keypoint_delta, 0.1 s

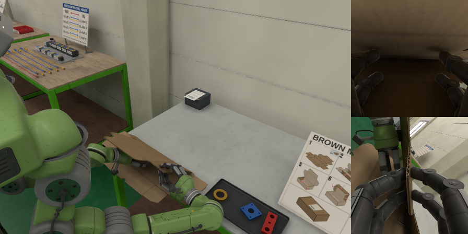R -41 714 734, -63 -7 77, 51 -79 35, 0, tips 18 -6 146, 18 7 145, -18 8 145, -18 -6 146. L -156 785 894, 56 54 62, -74 0 67, 80, tips 18 47 147, 18 -48 146, -18 -48 147, -18 48 146. Base. Camera 1614, 0 54 84, 100 0 0

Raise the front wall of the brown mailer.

R509485511495505495497508498t500517490i500481490m500481490r500519490 L501509501502502497496503504t501497500i500500501m500500500r500500500 B500500500
